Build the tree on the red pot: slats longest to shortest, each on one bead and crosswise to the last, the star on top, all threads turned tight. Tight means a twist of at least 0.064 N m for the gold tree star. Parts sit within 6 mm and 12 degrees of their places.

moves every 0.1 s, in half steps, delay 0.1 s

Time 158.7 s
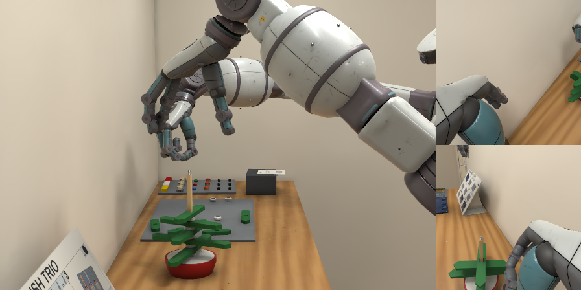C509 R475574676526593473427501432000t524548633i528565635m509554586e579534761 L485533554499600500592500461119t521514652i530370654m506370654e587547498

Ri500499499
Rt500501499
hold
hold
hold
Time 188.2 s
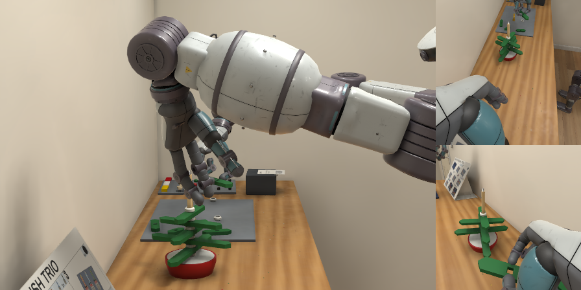C509 R496595704521593469418500443010t524536633i527577635m509556578e604540793 L497554531553582478538454420119t521514652i530370654m506370654e579534504

R487482471500490500500 L514494470502510499500e516470496
R487478466500488500500 L517494467502512499500e521466496
R486478464500488500500 L517494464504514498500e520462499
R486478464500488500500 L519492463503514496500e516462501
R481474456500486500500 L522490455503516496500e520452503
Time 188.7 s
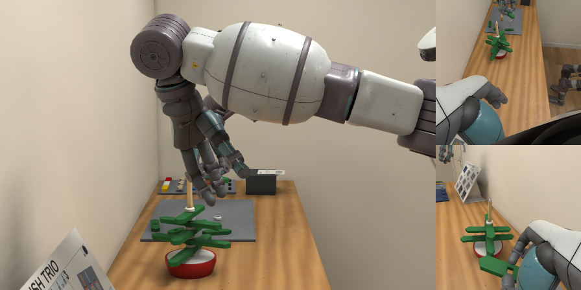C509 R493590697524593471423500436010t525536633i526577635m509556578e597539786 L501553523552581474528455415119t521514652i530370654m506370654e583526503

R473462435500480500500 L532488436504524495500e529430508
R467456415500474500500 L541484418506530495500e529412517
R465452406500470500500 L545482409505534493500e525404526
R464458404502470499500 L547484408504534491500e517404536
R462460405502470499500 L546482411504534491500e509410543
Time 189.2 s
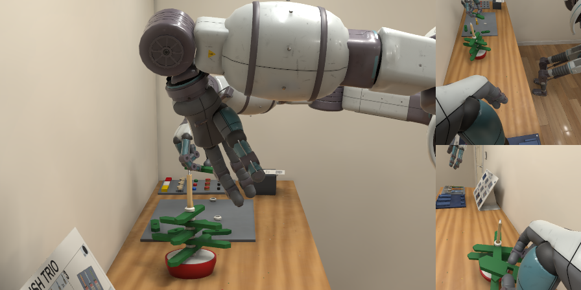C509 R486580679529593476438499421010t525536633i526577635m509556578e582538767 L510549504548580466505458409119t521514652i530370654m506370654e590507506

R462466405500472500500 L545482413503534492500e501422545
R462472405501472502500 L543482414503534492500e495434543
R465482410501476502500 L543482414502534490500e492446540
R472492424501480502500 L543484413500534491500e492458533
R480500449503486501500 L544484412499534489500e495470525
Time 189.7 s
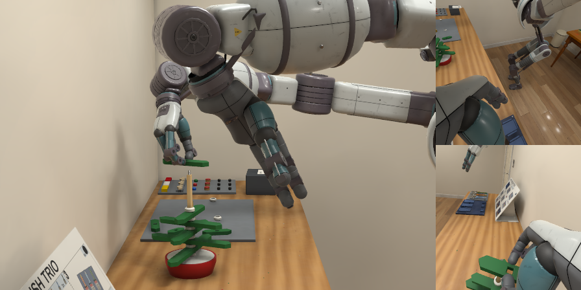C509 R475571652535593485462499407010t525536633i526577635m509556578e565536723 L524544477541579454471463412119t521514652i530370654m506370654e591486518

R490502476 L545482413499534489500e496476522
L543484422499532489500e496476522
L533486438498526492500e498484514
L521488458496520493500
L509498478
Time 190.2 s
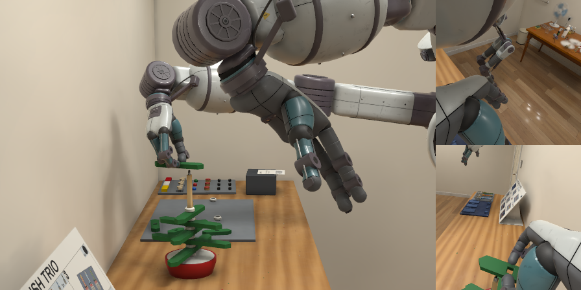C509 R473572647535593488466500406010t525536633i526577635m509556578e564536715 L534540456532576444446467423119t521514652i530370654m506370654e592481521

hold
hold
hold
hold
R517502502
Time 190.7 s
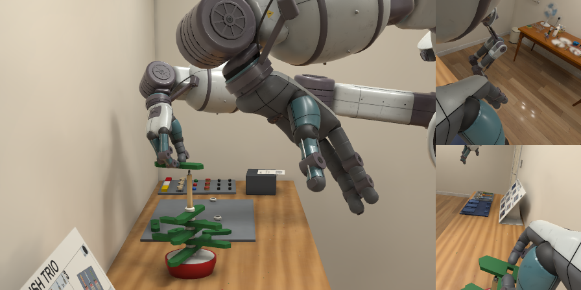C509 R473572647535593488466501406010t525536633i526577635m509556578e564536715 L535540454532575442443467425119t521514652i530370654m506370654e591481521

R533506503500498500500
R533514508
R522520507 L501498502
R510522502
R504522498
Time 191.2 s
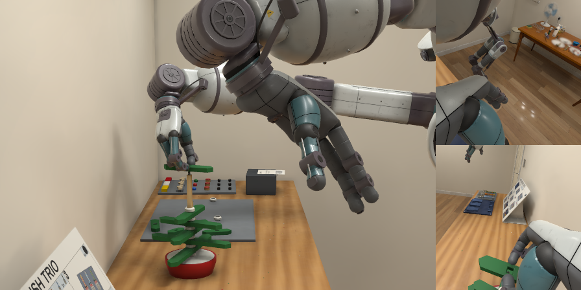C509 R479575648535593488467501406010t525536633i526577635m509556578e566538728 L535539454532575442443467425119t521514652i530370654m506370654e592481521

R499532498
R498544501e501520506
R501566502t499506498e501528511
R501576502e497538508
R501570502e499538507
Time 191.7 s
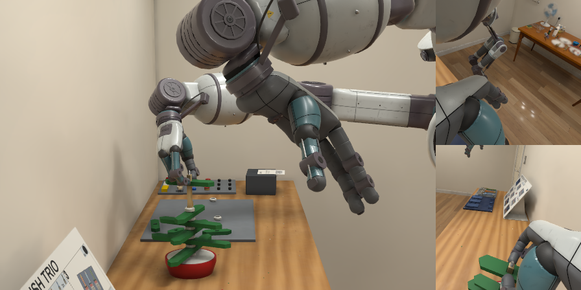C509 R480587648535593488467501406010t525536633i526577635m509556578e565545729 L535540454532575442443467425119t521514652i530370654m506370654e592481521

R498548501
R501524502
R501506502
hold
hold
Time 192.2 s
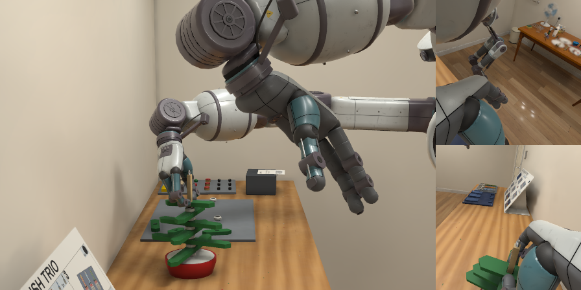C509 R479596648535593488467500406010t525536633i526577635m509556578e565549730 L535540454532575442443467425119t521514652i530370654m506370654e591481521

R501502502t500505499i501494498 L501512520498502501500
R501504502t500502499i500498499 L502524544496502500500
R501502502t500499500i500501500 L506534569494502501500e527464517
R496496502 L507542584492502502500e527458522
R481486507t500498500i500501500 L508546590491504500500e524462521
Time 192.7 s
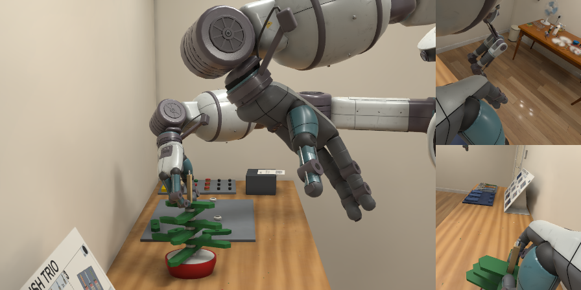C509 R479596648535593488467501406011t524536633i526578635m509556578e565549729 L536546464531573438442463427119t521514652i530370654m506370654e597474525

R465476516i500501500 L508548590493504499500e517470520
R468458530t500497500i499504500m500500502 L508550588494502501500e511476521
R480438544t500496500i499506500m500499506 L506552589494502501500e508482516
R498422557m500498509 L508548593494502501500e513502491
R517420563500502500500m500498509 L510546594494502501500e509506486
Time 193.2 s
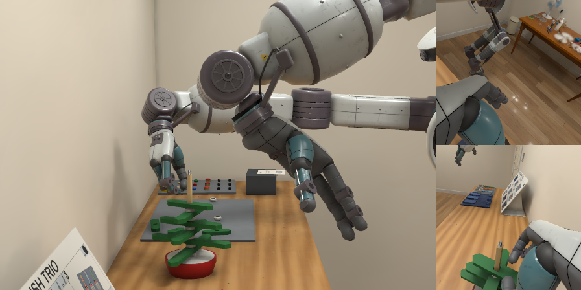C509 R473587654535593488467500406016t524532633i526582635m509556581e564545724 L537558486529567431440457433119t521514652i530370654m506370654e599468530

R528424567500506500500i500501500m500500507 L508550590494502501500e504514482
R532430571500508500500m500500505 L507550591494502501500e497520481
R537442575499514498500 L506552589494502501500e487516493
R543448579499520498500m500500502 L506550589492502502500e473504509
R549458585499526498500 L509548592491502500500e471518497
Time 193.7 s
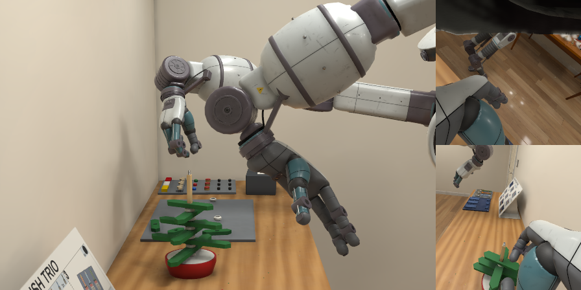C509 R481568672534593486461501408019t524530633i525585635m509554592e572535746 L540571510526561425438451438119t521514652i530370654m506370654e599471527

R554466587500530500500 L509548592491502500500e469532484
R558478582500534500500 L508550588494504501500e460528496
R559480580497536499500 L507550587494504501500e450514517
R558486582497536499500 L508550588493502499500e442512528
R559488584497536499500 L508548586493502499500e442512532
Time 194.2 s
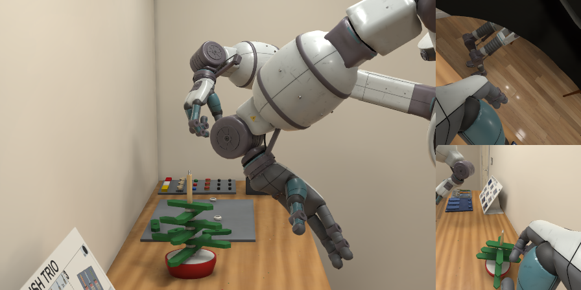C509 R495559694529593477436501423019t524530633i525585635m509554592e593528779 L542584534523554419437445445119t521514652i530370654m506370654e588476529

R558486582499536498500e601476585 L506538569494502501500e452510529
R559486580500534500500e602476575 L505526549e465506523
R562482576500534500500e605478567 L504514525501500502500e482504509
R563484578500536500500e606480560
R561486579500536500500e606482553
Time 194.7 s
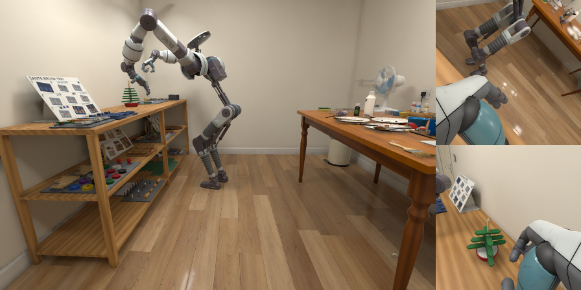C516 R322468866517593467411500454019t524530633i525585635m509554592e438433950 L348505698519549415435442451119t521514652i530370654m506370654e380390683

R562486578500536500500e607488544
R560486579500536500500e607486537 L498500501
R562486578500534500500
R563486577502534499500
R562486575501536497500e598500521
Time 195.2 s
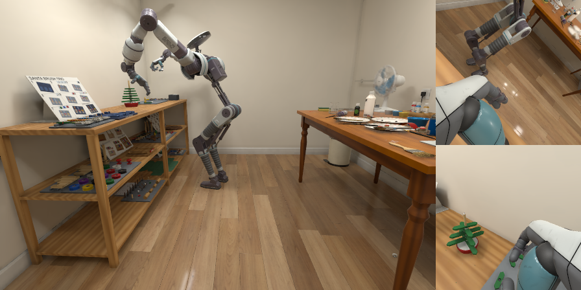C516 R338464887505593462401499486019t524530633i525585635m509554592e467431960 L348505698519550416435442451119t521514652i530370654m506370654e380391682

R561486573501534497500e590514518
R558486571502532499500e583528518
R546490559502526499500
R533490543502520499500
R517496523502510499500
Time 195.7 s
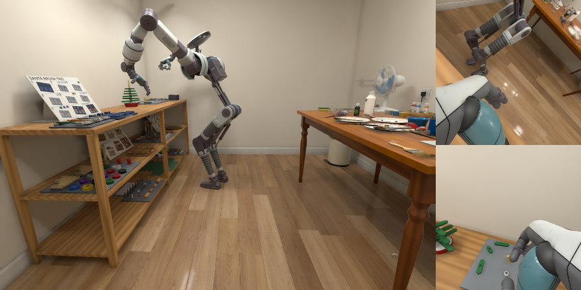C516 R353461905494592462401500515019t524530633i525585635m509554592e488436963 L348505698519550416435442451119t521514652i530370654m506370654e380391682

hold
hold
hold
hold
B500501502
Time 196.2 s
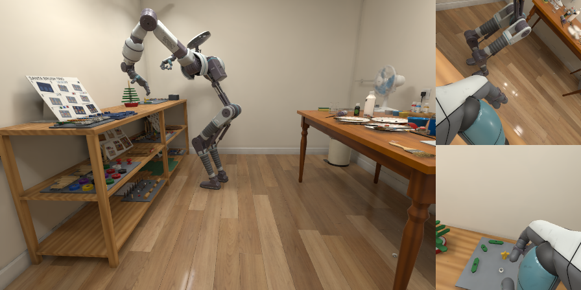C516 R354460906493593463402500517019t524530633i525585635m509554592e489436963 L348505698519550416435442451119t521514652i530370654m506370654e380391682

B500504505
B500507508
B500509511
L498502497 B500512515
B500515518
